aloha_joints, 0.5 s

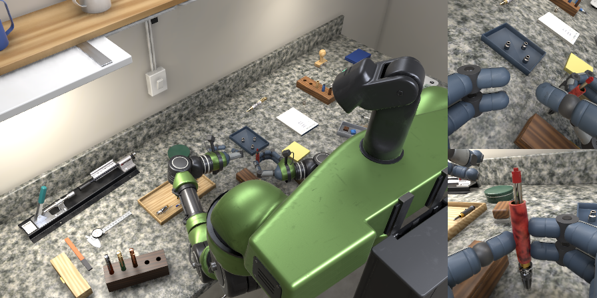R joints 23 4 81 88 -90 -4, 614 -215 61, 89 46 -5, 46 -89 0, 9, tips 0 -13 129, 12 12 130, -12 13 130. L joints -15 27 66 83 -85 33, 660 -138 114, 45 -80 -39, -77 -57 29, 21, tips 0 20 130, 12 -19 131, -12 -18 131. Torso joints 683. Base. Camera -263 502 1206, 60 -40 -70, -56 -83 -1
[-0.254, 0.477, 1.157, 1.448, -1.478, 0.571, 0.17, 0.000, 0.020, 0.130, 0.012, -0.019, 0.131, -0.012, -0.018, 0.131, 0.409, 0.062, 1.415, 1.533, -1.579, -0.061, 0.07, 0.000, -0.013, 0.129, 0.012, 0.012, 0.130, -0.012, 0.013, 0.130, 0.683, 0.000, 0.000, 0.000]

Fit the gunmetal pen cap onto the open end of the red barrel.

[-0.237, 0.575, 1.124, 1.201, -1.447, 1.030, 0.17, 0.000, 0.020, 0.130, 0.012, -0.018, 0.131, -0.012, -0.018, 0.131, 0.409, 0.061, 1.416, 1.533, -1.579, -0.061, 0.00, 0.000, -0.009, 0.127, 0.012, 0.009, 0.129, -0.012, 0.009, 0.129, 0.683, 0.000, 0.000, 0.000]
